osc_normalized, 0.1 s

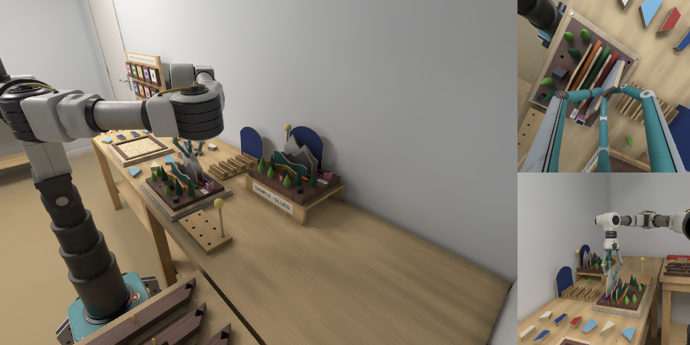R 426 -124 132, 0 12 -99, 100 2 0, 11, tips 0 -7 199, 12 7 200, -12 7 199. Base. Camera 31 -996 554, 56 67 -48, 76 -65 -2

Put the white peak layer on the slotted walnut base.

[-0.002, 0.000, -0.007, 0.000, 0.000, 0.000, 1.00, 0.000, 0.000, 0.000, 0.000, 0.000, 0.000, 0.000, 0.000, 0.000, 0.000, 0.000, 0.000]
